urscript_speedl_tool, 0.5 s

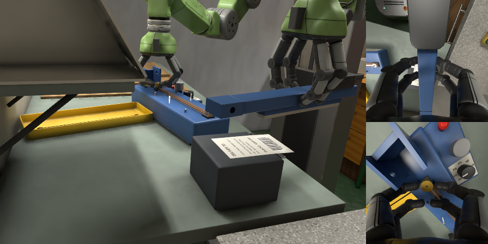R -59 220 847, 0 100 -3, 100 0 -6, 26, tips 19 -21 130, 18 21 130, -18 13 126, -18 -12 127. L 203 131 518, 0 100 0, 52 0 -86, 29, tips 19 22 146, 18 -23 146, -18 -23 146, -18 22 146. Base. Camera 292, 2 35 94, 100 -5 0

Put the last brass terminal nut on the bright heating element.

speedl(in_tool([0.015, -0.009, -0.113, 0.00, 0.00, -0.02]), a=5) # right
rq_move(200) # right
set_thumb([-0.002, -0.002, -0.001]) # right
set_index([0.000, 0.003, 0.000]) # right
set_middle([0.000, 0.009, 0.006]) # right
set_ring([0.000, -0.009, 0.003]) # right
speedl(in_tool([0.000, 0.000, 0.000, 0.00, 0.00, 0.00]), a=5) # left
rq_move(226) # left
set_thumb([0.000, 0.000, 0.000]) # left
set_index([0.000, 0.000, 0.000]) # left
set_middle([0.000, 0.000, 0.000]) # left
set_ring([0.000, 0.000, 0.000]) # left
set_base([0.000, 0.000, 0.000])
